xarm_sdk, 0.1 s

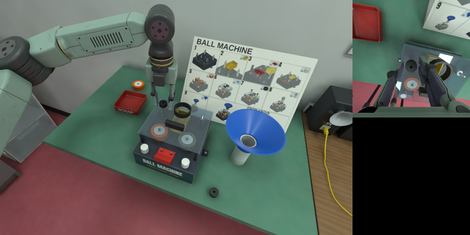R 570 -411 145, 0 0 -100, -22 -98 0, 36. Base. Camera 131 -409 556, 66 -7 -75, -8 -100 3
arm.set_servo_cartesian([569.8, -411.1, 144.6, 179.8, 0.0, -12.5])
arm.set_gripper_position(258)
base.move(0.0, 0.0, 0.0)

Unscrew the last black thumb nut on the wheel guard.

arm.set_servo_cartesian([570.1, -411.3, 144.6, 179.8, 0.0, -42.0])
base.move(0.0, 0.1, 0.0)
